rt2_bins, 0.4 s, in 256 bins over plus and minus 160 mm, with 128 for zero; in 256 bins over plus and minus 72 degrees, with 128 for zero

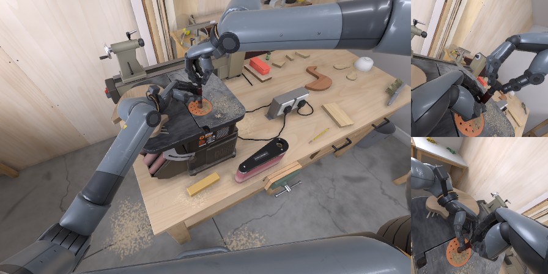R 606 -46 1214, 0 0 -100, 62 79 0, 15, tips 16 31 123, 25 62 125, 6 64 124, -13 57 121. L 608 -39 1147, 0 -94 -35, -100 0 0, 8, tips 17 -35 123, 25 -59 125, 6 -59 125, -13 -42 57. Base. Head -7 54. Camera 123 -7 1580, 58 -7 -81, -12 -99 0

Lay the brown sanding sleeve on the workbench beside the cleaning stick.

0 129 128 128 128 128 194 253 128 128 128 128 128 128 128 128 128 128 128 128 128 128 128 128 128 128 255 128 128 128 128 128 128 128 128 128 128 128 128 128 128 128 128 128
